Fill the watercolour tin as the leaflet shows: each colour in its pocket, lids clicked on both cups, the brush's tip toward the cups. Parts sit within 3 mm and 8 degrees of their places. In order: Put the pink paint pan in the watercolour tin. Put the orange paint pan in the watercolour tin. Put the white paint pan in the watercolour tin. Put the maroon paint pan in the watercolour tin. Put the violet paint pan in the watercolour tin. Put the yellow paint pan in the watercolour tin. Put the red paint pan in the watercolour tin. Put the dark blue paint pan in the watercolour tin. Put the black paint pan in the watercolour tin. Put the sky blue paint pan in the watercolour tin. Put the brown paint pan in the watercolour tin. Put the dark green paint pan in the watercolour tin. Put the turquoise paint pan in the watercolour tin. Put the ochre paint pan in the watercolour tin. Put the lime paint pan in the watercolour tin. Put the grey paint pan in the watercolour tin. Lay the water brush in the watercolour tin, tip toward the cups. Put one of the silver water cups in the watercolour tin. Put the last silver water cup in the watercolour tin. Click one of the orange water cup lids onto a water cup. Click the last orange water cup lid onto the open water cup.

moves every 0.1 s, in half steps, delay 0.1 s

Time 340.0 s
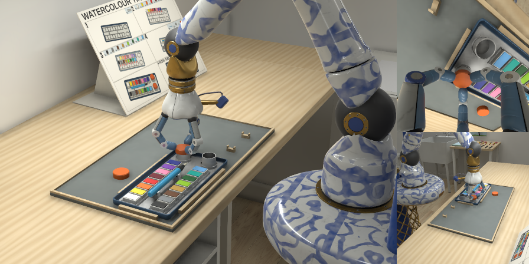C525 R490671587500600500456500410030t500476632i519511632m481511632e542552557

R500496500t500511493i485491490m515491490
Rt500510494i486492491m514492491
Ri487493492m513493492
Rt500509495i488493493m512493493
Rt500507497i491495495m509495495
Rt500502499i497498499m503498499
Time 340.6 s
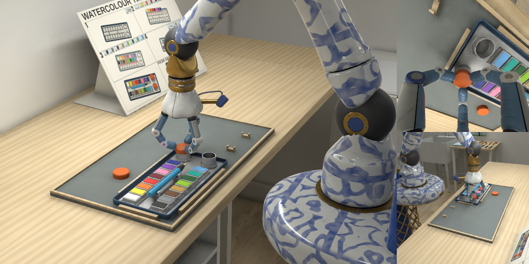C525 R490670587500600500456500410030t500476633i519511632m481511632e542552557

Rt500499500i501500500m499500500
Rt500498500i501501500m499501500
Rt500497500i502501500m498501500
Rt500496500i504502500m496502500
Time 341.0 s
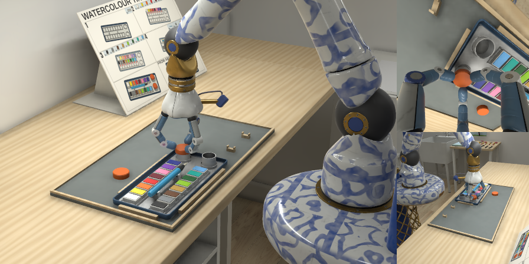C525 R490670587500600500456500410032t500475633i520512632m480511632e542552557

Rt500494500i507504500m493504500
hold
hold
hold
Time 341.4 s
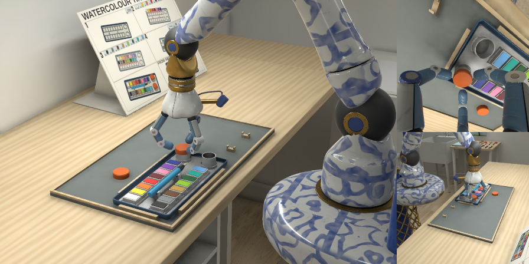C525 R490670587500600500456500410045t500469633i526515632m474515633e542552557

R500496500
R500480500
R498466498500502500500
R482472489500510500500
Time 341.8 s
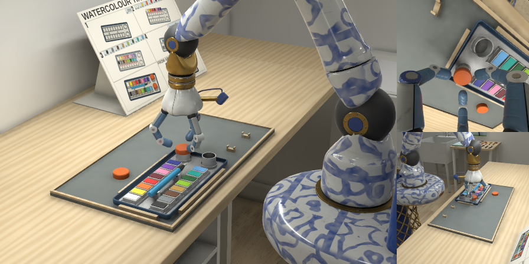C525 R490667587500600500456500410047t500468633i527516633m473516633e544551555

R459488479500518500500
R433500467500528500500
R416500456500536500500
R411500451500540500500
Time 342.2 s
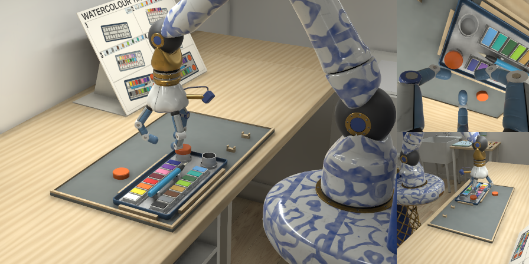C525 R479665581500600500443500418047t500468633i527516633m473516633e540553554

R411500451502540502500
R420506456502536502500
R433510465500530502500
R449514475500522502500
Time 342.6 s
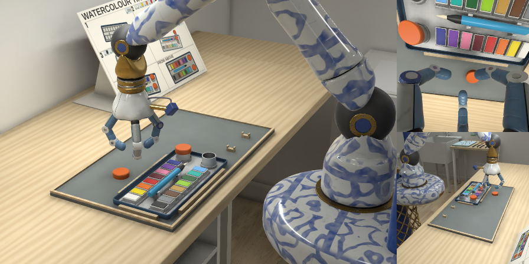C525 R462666572501600500423501437047t500468633i527516633m473516633e529559550

R468516483500514502500
R484510489
R494504497500502502500
hold
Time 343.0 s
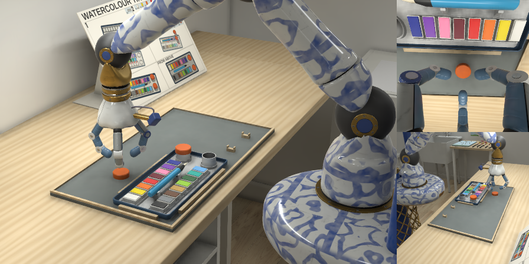C525 R456669568500600500417500444047t500468633i527516633m473516633e523563548

hold
R500514500500500500500
R500528500
R500536500
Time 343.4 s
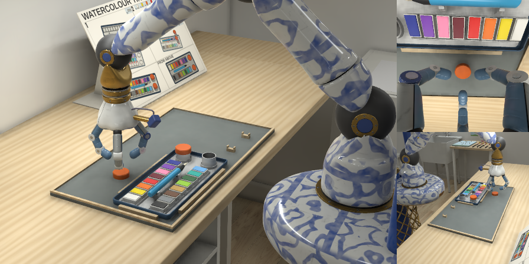C525 R456670568500600500417500444047t500468633i527516633m473516633e522563549

R500536500
R500528500
R500518500
R500508500
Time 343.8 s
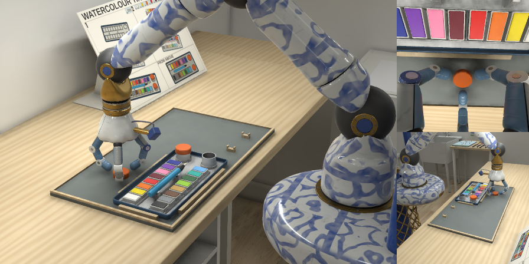C525 R456677568500600500417500444047t500468633i527516633m473516633e520566549

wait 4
Rt500502500i498499500m502499500
Rt500507500i493496500m507496500
Rt500501500i498499500m502499500
Rt500504498i494496497m506496497
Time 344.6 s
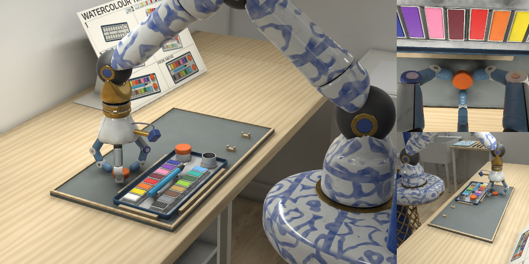C525 R456678568500600500417500444042t500471633i525515633m475514633e519567550

Rt500502500i498499500m502499500
Rt500505500i496498500m504498500
Rt500501501
Rt500503498i495497497m505497497
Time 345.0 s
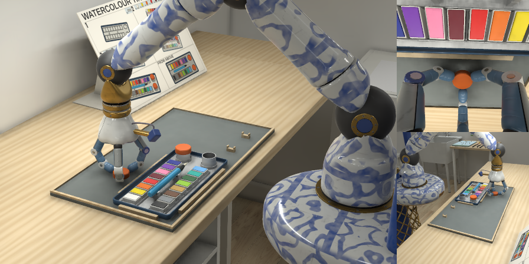C525 R456678568500600500417500444033t500475633i521512632m479512632e519567549

Rt500508495i489493493m511493493
Rt500512492i484490488m516491488
R502496500t500511494i485491490m515491490
R500472500
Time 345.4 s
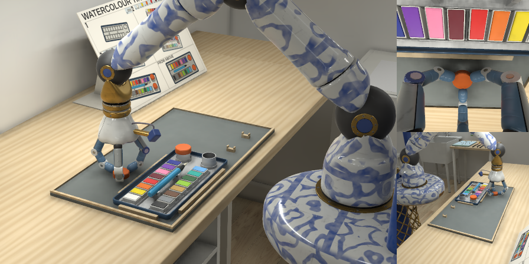C525 R456677568500600500417500444031t500476632i520512631m480511631e519566549

R504444501
R530432505500492500500i484491489
R561436512500482500500
R594460520500470498500
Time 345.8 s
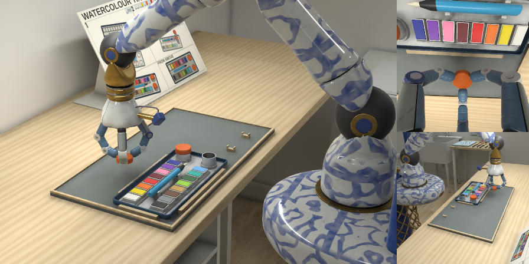C525 R460667569499600500419500441031t500476632i520512631m480511631e524562549

R619484526498464498500
R631498528498460498500
R631500528498460498500
R620502524500462498500
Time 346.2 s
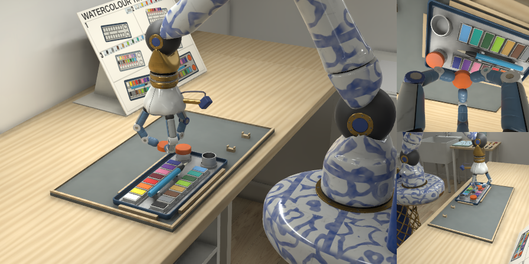C525 R484663574499600500437499422031t500476632i520512631m480511631e541551550

R602506521500468498500
R573508514501478496500
R547508510501486496500
R524506504500492498500
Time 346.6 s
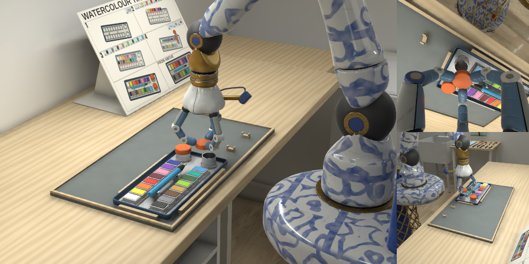C525 R502664578499600500454500411031t500476632i520512631m480511631e554546549

R510502502
hold
hold
hold
hold
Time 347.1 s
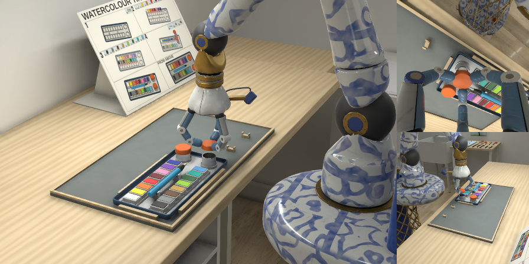C525 R505665579500600500456500410031t500476632i520512631m480511631e555545549

hold
R502512500503500507500
R502524498506500513500
R502524498507500517500
R502518498509500518500
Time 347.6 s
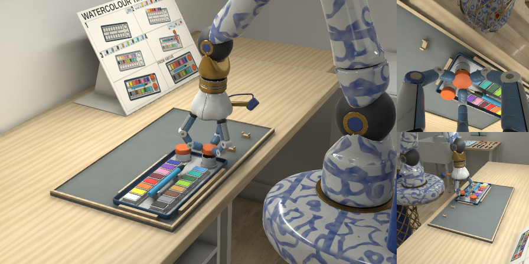C525 R505669579492600504456500410031t500476632i520512631m480511631e556545549

R502510498
R500506500
R493502503
R491502505
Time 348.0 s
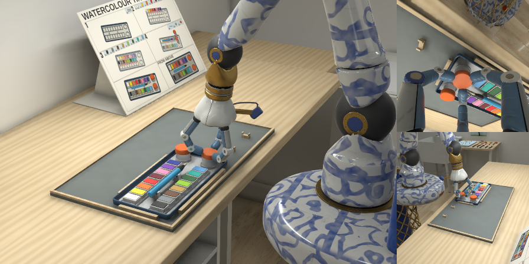C525 R504670579488599506456500410031t500476632i520512631m480511631e557545548

R493504503497500493500
R498504502492500487500
R500502500490500484500m516492489
R502502500492500485500
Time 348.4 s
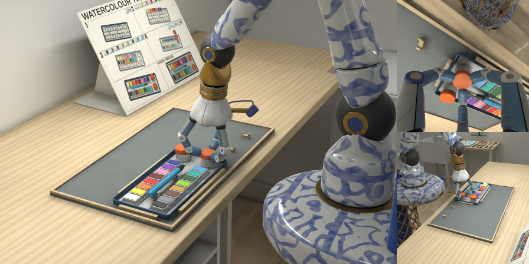C525 R504671579495600502456500410031t500476632i520512631m480511631e553546550

R502500498496500489500
hold
R500500500
hold
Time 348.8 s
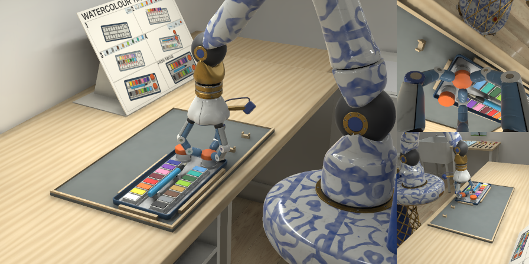C525 R504671579500600500456500410031t500476632i520512631m480511631e551547551

hold
R500506500
R500512500
R500514500
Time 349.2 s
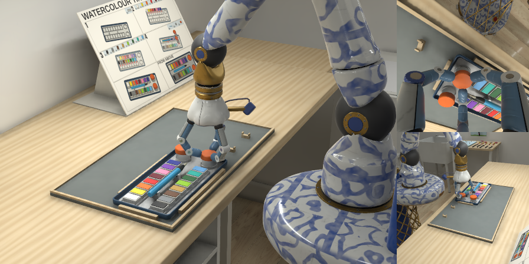C525 R504671579500600500456500410031t500476632i520512631m480511631e551547552

R500518500
R500520500m515492491
R500520500
hold
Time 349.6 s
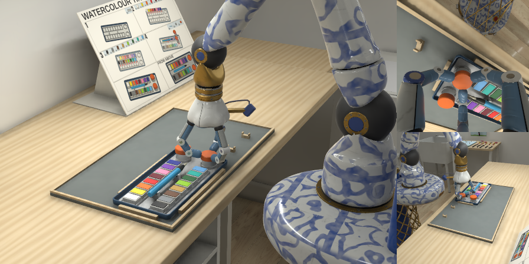C525 R504672579500600501456500410032t500475631i521512630m480511630e550547552

hold
R502508500
R502502500
R502498500
R500496500
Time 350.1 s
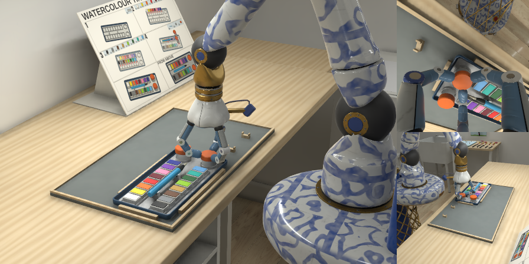C525 R504672579500600500456500410031t500475631i520512631m480511630e551547552

R500496500
R500498500m515491490
hold
hold
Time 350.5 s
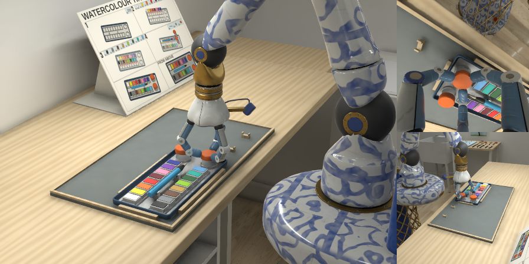C525 R504671579500600500456500410031t500475632i520511631m480511631e551547552

Rt500506497i492495495m508495495
Rt500500499i499500500m501500500
Rt500499500i501500500m499501500
Rt500498500i502501500
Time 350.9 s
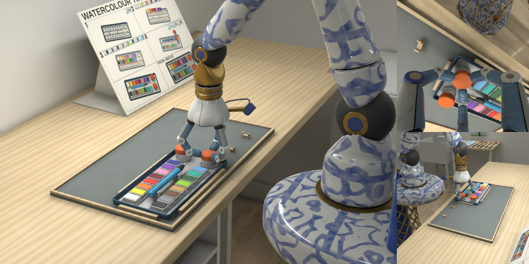C525 R504671579500600500456500410031t500475632i520511631m480511631e551547552

Rt500498500i502501500m498501500
Rt500497500i503502500m497501500
Rt500495501i505503501m494503501
Rm495503501
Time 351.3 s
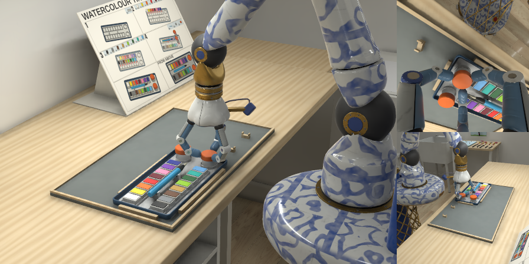C525 R504671579500600500456500410038t500472632i523513631m477513631e551547552

Ri503502501
hold
R500486500
R500464500
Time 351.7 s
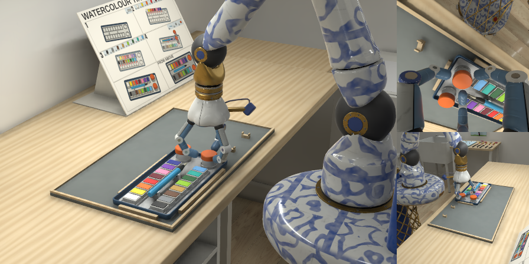C525 R504671579500600500456500410046t500468633i527515632m473515632e551547552

R497440491500492500500
R487422478500476500500
R480414462498460500500
R474414451498450498500
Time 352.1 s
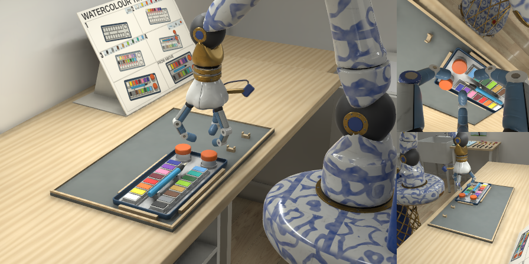C525 R502656575499600500470500405046t500468633i527515633m473515632e560543545

R473422445500444498500
R469432442500442500500
R472446447498448500500
R477460458498456498500
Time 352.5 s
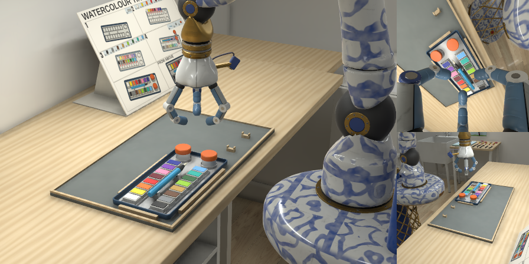C525 R497642564499600501505501400046t500468633i527515633m473515632e565542540

R484476471498470498500
R491488482498484500500
hold
R498498500500498500500
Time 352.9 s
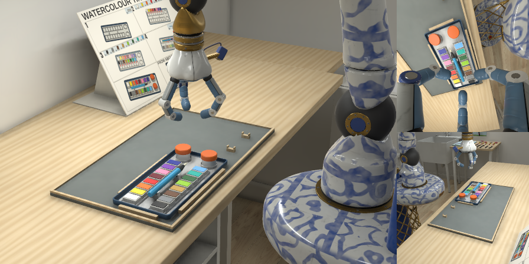C525 R494638559500600500524500403046t500468633i527515633m473515632e566542539

hold
R500500500
hold
hold
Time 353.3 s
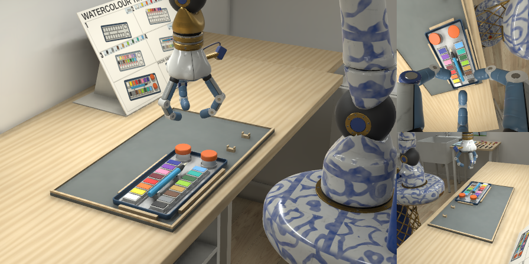C525 R494638559500600500524500403046t500468633i527515633m473515632e566542539

hold
hold
hold
hold
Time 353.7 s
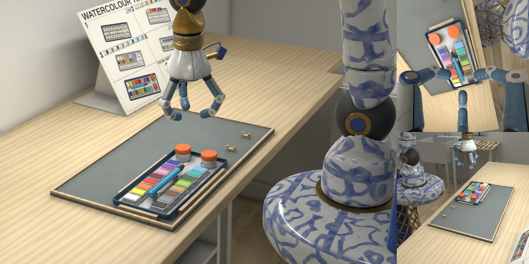C525 R494638559500600500524500403046t500468633i527515633m473515632e566542539

hold
hold
hold
hold
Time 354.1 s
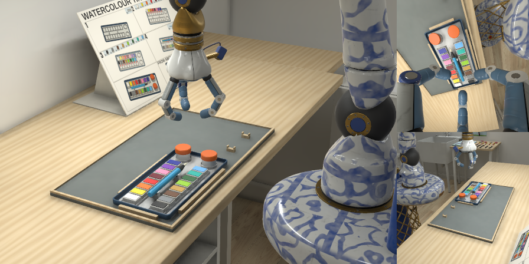C525 R494638559500600500524500403046t500468633i527515633m473515632e566542539

done
